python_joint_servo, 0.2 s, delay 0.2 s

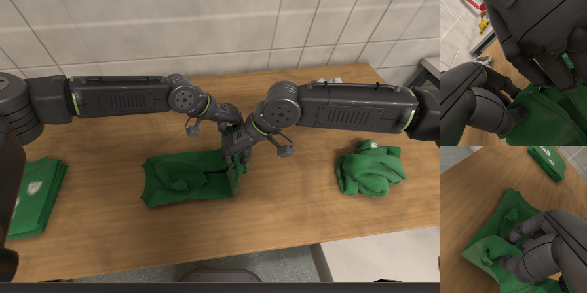R joints 83 41 -98 116 90 -54 -22, 404 -48 953, 2 -14 -99, -7 99 -14, 2, tips 17 34 103, 24 49 106, 3 49 106, -11 44 103, -23 44 92. L joints 85 29 -103 96 98 -31 -19, 497 -34 951, 2 -14 -99, -21 97 -14, 0, tips 17 -37 102, 23 -50 106, 3 -50 105, -11 -44 102, -24 -45 92. Torso joints 765. Base. Head 0 55. Camera 127 0 1424, 57 0 -82, 0 -100 0
right.servo_j([1.455, 0.713, -1.707, 2.018, 1.573, -0.941, -0.385])
right.gripper.move(0.002)
right.move_thumb(0.017, 0.034, 0.103)
right.move_index(0.024, 0.049, 0.106)
right.move_middle(0.003, 0.049, 0.106)
right.move_ring(-0.011, 0.044, 0.103)
right.move_little(-0.023, 0.044, 0.092)
left.servo_j([1.483, 0.513, -1.805, 1.677, 1.707, -0.537, -0.330])
left.gripper.move(0.000)
left.move_thumb(0.017, -0.037, 0.102)
left.move_index(0.023, -0.050, 0.106)
left.move_middle(0.003, -0.050, 0.105)
left.move_ring(-0.011, -0.044, 0.102)
left.move_little(-0.024, -0.045, 0.092)
torso.move(0.765)
base.move(0.000, 0.000, 0.000)
head.move(-0.001, 0.960)

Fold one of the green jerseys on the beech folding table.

right.servo_j([1.491, 0.559, -1.699, 1.987, 1.530, -0.993, -0.234])
right.gripper.move(0.000)
right.move_thumb(0.017, 0.061, 0.088)
right.move_index(0.017, 0.032, 0.098)
right.move_middle(0.004, 0.040, 0.101)
right.move_ring(-0.011, 0.042, 0.102)
left.servo_j([1.467, 0.666, -1.763, 1.761, 1.808, -0.550, -0.476])
left.move_thumb(0.017, -0.060, 0.089)
left.move_index(0.017, -0.032, 0.098)
left.move_middle(0.004, -0.042, 0.102)
left.move_ring(-0.010, -0.043, 0.102)
